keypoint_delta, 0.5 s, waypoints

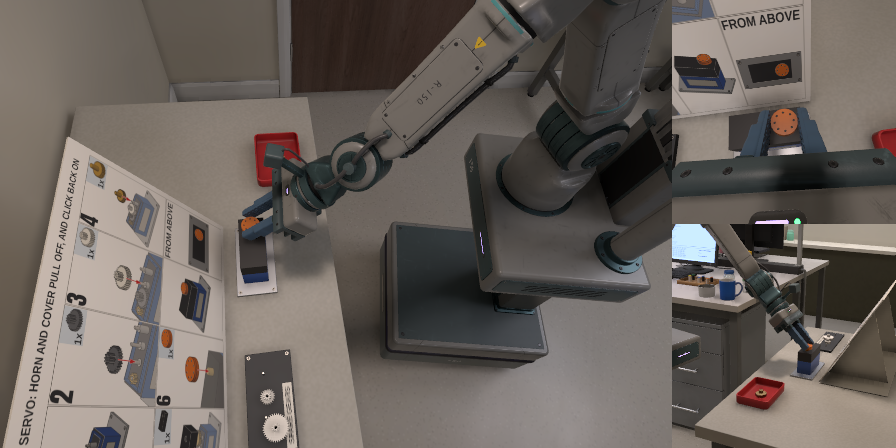R -85 593 331, -71 70 -7, -10 0 100, 29. Camera 688, 8 87 49, 100 -9 0

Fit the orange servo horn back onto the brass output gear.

R500501500502500481498500519
